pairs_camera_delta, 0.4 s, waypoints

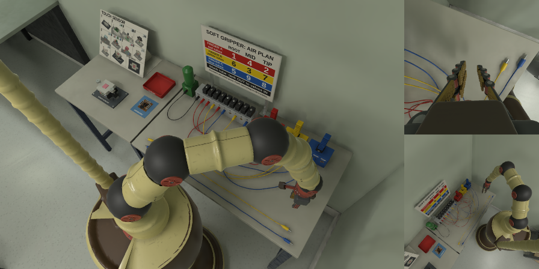R 406 290 1202, 12 46 88, -25 87 -42, 27. Base. Camera 2135, -9 -52 -85

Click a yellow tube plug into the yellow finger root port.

position x=-51 y=+89 z=-19 rotation rx=-2.1 ry=+10.1 rz=+20.9
